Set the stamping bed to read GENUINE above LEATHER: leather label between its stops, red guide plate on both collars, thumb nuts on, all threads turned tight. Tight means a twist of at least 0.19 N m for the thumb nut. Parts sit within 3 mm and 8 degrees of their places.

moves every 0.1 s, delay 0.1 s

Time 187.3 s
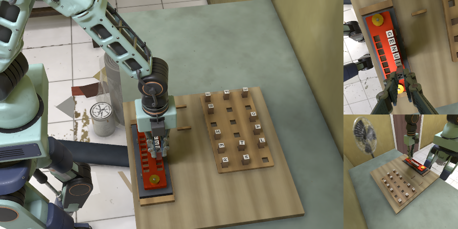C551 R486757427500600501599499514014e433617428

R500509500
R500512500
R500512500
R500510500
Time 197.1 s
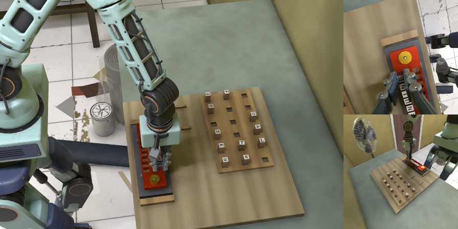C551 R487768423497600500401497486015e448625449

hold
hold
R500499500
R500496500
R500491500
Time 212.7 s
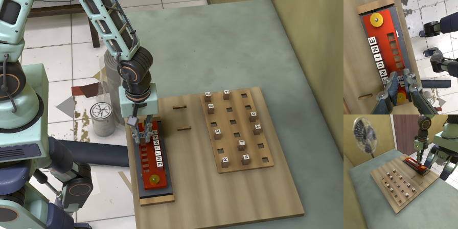C551 R474765443500600500401500486014e434618457

R500508500
R500505500
R500502500
hold
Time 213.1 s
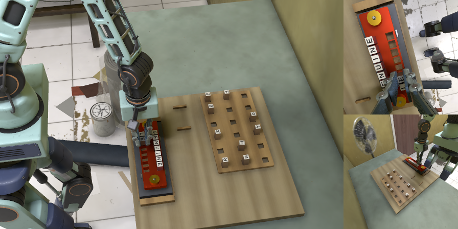C551 R474768443500600500401500486014e437619456

R500500500
hold
R500500500501500500510
R500500500500500500505
hold
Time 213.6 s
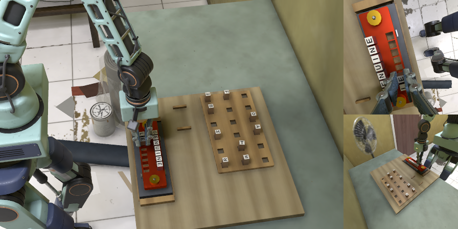C551 R474768443500600501401500486017e437619456

R500500500500500500500
hold
R500496500
R500492501
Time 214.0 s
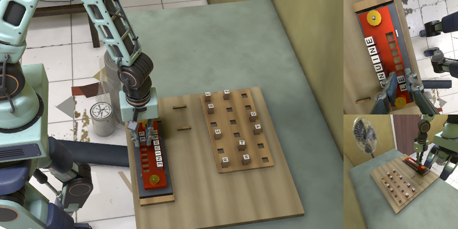C551 R474768443500600501401500486019e437619456

R501486500
R503482500500500500507
R512486502
R523494504
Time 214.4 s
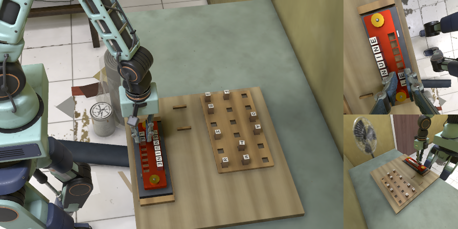C551 R475762443500600501401500486023e432617456

R539498507500501501500
R549500509
R553500509
R555500509
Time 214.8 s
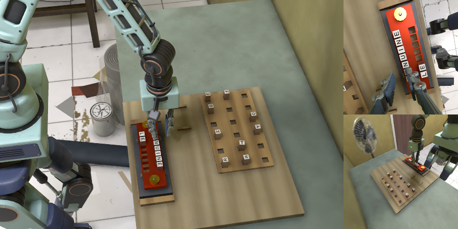C551 R493761446499600501401499487026e442623461

R555500509500501499500
R554500509
R556500510500501499500
R555500510
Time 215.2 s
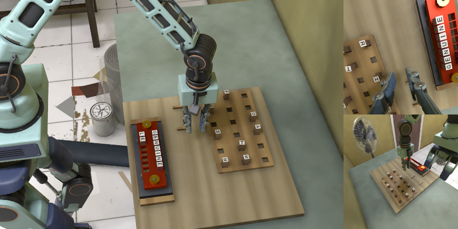C551 R517761451499600501401499488026e455635465

R556501509500501499500
R555502509
R554504509500501499500
R552507509
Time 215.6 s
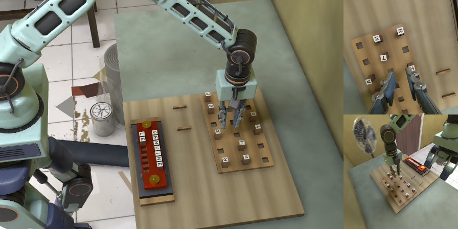C551 R539761454498600500401498489026e465647466

R541510507
R528510505
R515506502
R507504500
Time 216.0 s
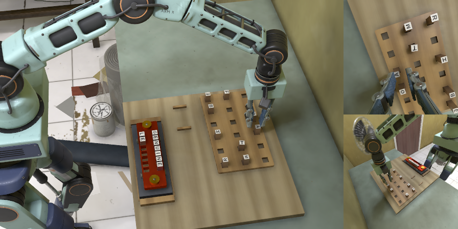C551 R556765458498600500401498490026e475665463

hold
R500500501500500499500
hold
R500500500
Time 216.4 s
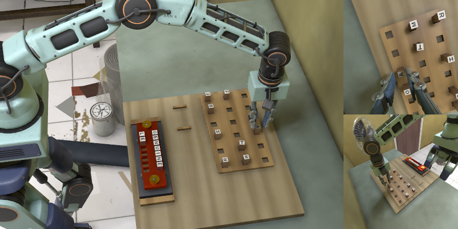C551 R558766458499600500401499490026e476666463

hold
R500505500
R500509500
R500512500
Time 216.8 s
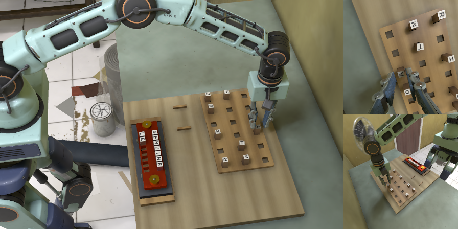C551 R558767458499600500401499490026e476666463

R500513500
R500510501
R500506501
R500503500
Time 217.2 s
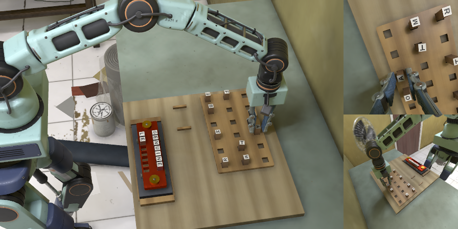C551 R558772458499600500401499490026e477669463

hold
hold
R500500500500500500474
hold
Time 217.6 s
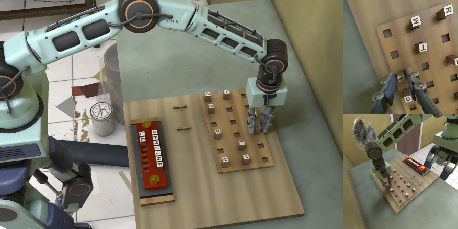C551 R558773458499600500401499490026e477669463

hold
hold
hold
hold
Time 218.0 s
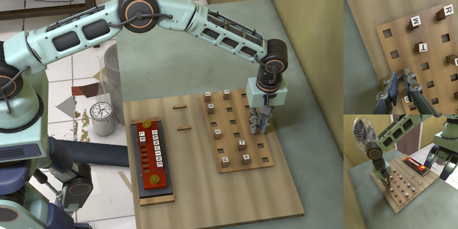C551 R558773458499600500401499490014e477669463

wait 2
R500496500
R500492500
R500482500
R500473500
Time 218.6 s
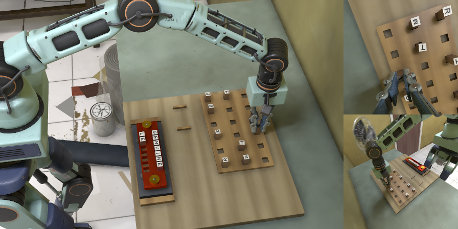C551 R558770458499600500401499490014e477667463

R498468500
R494471499
R482479496
R469488492e480466509
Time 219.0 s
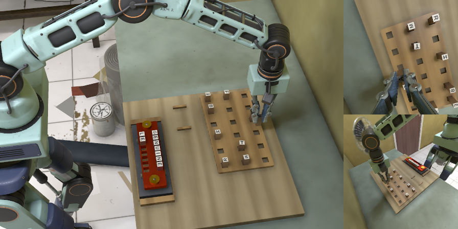C551 R556758457500600500401500490014e472657463

R457495490
R450499489
R445500487499499501500
R444500487
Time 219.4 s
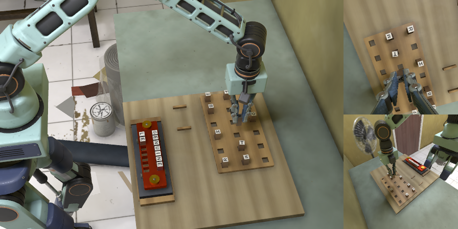C551 R539756454500600500401500490014e463644466

R444500488500499501500
R445500488
R444500487500499501500
R443500487
